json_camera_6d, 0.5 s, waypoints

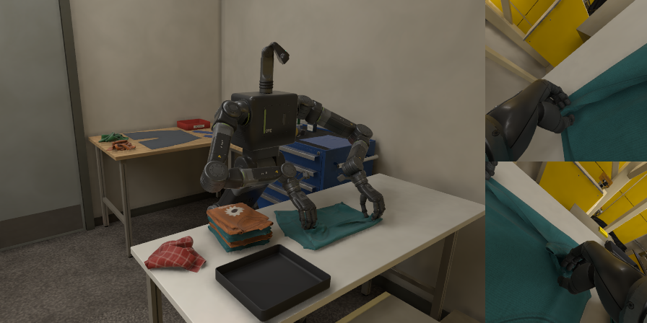R 257 252 1449, 4 97 22, 59 16 -79, 20, tips 15 30 124, 21 64 125, 4 64 125, -13 65 121, -28 67 109. L 541 232 1543, 5 98 22, -60 -15 79, 21, tips 15 -29 124, 21 -65 125, 4 -65 125, -13 -65 121, -28 -67 110. Base. Camera 1482, 2 -96 -29
{"right": {"position": [0.257, 0.252, 1.449], "rotation": [0.806, -0.162, 0.569, 0.590, 0.159, -0.792], "gripper": 0.020, "thumb": [0.015, 0.030, 0.124], "index": [0.021, 0.064, 0.125], "middle": [0.004, 0.064, 0.125], "ring": [-0.013, 0.065, 0.121], "little": [-0.028, 0.067, 0.109]}, "left": {"position": [0.541, 0.232, 1.543], "rotation": [-0.802, 0.164, -0.574, -0.595, -0.147, 0.790], "gripper": 0.021, "thumb": [0.015, -0.029, 0.124], "index": [0.021, -0.065, 0.125], "middle": [0.004, -0.065, 0.125], "ring": [-0.013, -0.065, 0.121], "little": [-0.028, -0.067, 0.110]}, "base": [0.000, 0.000, 0.000]}

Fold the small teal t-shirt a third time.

{"right": {"position": [0.220, 0.232, 1.502], "rotation": [0.806, -0.158, 0.570, 0.585, 0.353, -0.730], "gripper": 0.027, "thumb": [0.015, 0.026, 0.124], "index": [0.021, 0.069, 0.125], "middle": [0.004, 0.069, 0.125], "ring": [-0.013, 0.070, 0.122], "little": [-0.028, 0.071, 0.109]}, "left": {"position": [0.499, 0.210, 1.595], "rotation": [-0.803, 0.163, -0.573, -0.590, -0.349, 0.728], "gripper": 0.028, "thumb": [0.015, -0.025, 0.124], "index": [0.021, -0.070, 0.126], "middle": [0.004, -0.069, 0.125], "ring": [-0.013, -0.070, 0.122], "little": [-0.028, -0.072, 0.110]}, "base": [0.000, 0.000, 0.000]}
